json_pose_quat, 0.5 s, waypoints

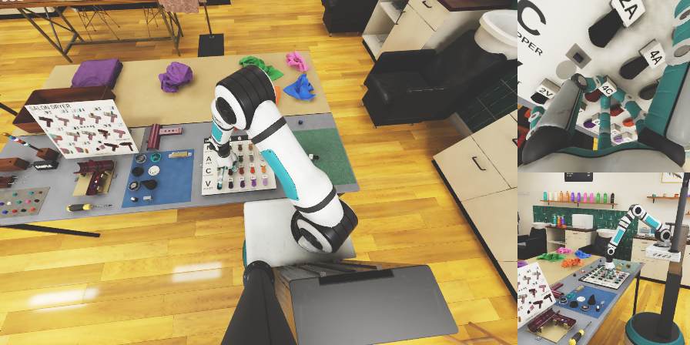R 452 301 831, -1 -1 -100, -9 -100 2, 23, tips 0 -14 147, 111 -36 130, 12 21 146, -9 18 145, -111 -36 130. Base. Camera -1 180 1688, 43 -4 -90, -10 -100 0
{"arm": {"position": [0.452, 0.301, 0.831], "rotation": [0.008, 0.999, -0.047, -0.003], "gripper": 0.023, "thumb": [0.000, -0.014, 0.147], "index": [0.111, -0.036, 0.130], "middle": [0.012, 0.021, 0.146], "ring": [-0.009, 0.018, 0.145], "little": [-0.111, -0.036, 0.130]}, "base": [0.000, 0.000, 0.000]}

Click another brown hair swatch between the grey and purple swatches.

{"arm": {"position": [0.451, 0.301, 0.836], "rotation": [0.006, 0.999, -0.046, -0.005], "gripper": 0.008, "thumb": [0.000, 0.011, 0.132], "index": [0.112, -0.037, 0.129], "middle": [0.003, 0.001, 0.136], "ring": [-0.001, 0.000, 0.135]}}
